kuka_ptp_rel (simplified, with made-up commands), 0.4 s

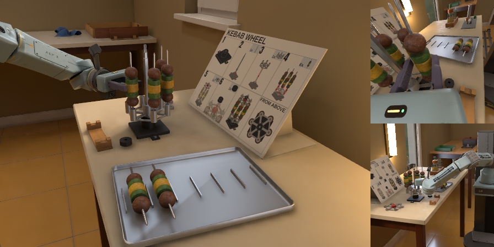R joints 7 74 -46 69 -72 114 -97, 454 -399 151, -89 -46 1, -46 89 0, 40. Torso joints 480. Base. Camera -280 -243 390, 83 -37 -42, -41 -91 1

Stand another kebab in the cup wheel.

PTP_REL {A1 -0.22, A2 0.33, A3 -0.19, A4 -0.76, A5 -0.07, A6 0.85, A7 -0.81}
